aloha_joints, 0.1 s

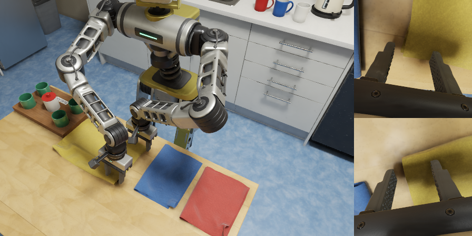R joints 78 -7 -108 65 -105 73 77, 465 69 833, 17 -8 -98, 0 -100 8, 50. L joints 87 26 -122 121 -112 59 -79, 297 68 833, 0 -8 -100, 0 -100 8, 50. Torso joints 446. Base. Camera 807 524 1691, -60 -35 -72, -51 86 1
[1.518, 0.460, -2.122, 2.109, -1.955, 1.037, -1.384, 0.46, 1.369, -0.113, -1.877, 1.135, -1.833, 1.271, 1.340, 0.45, 0.446, 0.000, 0.000, 0.000]

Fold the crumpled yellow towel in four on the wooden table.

[1.500, 0.460, -2.133, 2.094, -1.975, 1.026, -1.389, 0.46, 1.352, -0.125, -1.884, 1.105, -1.841, 1.256, 1.330, 0.45, 0.446, 0.000, 0.000, 0.000]
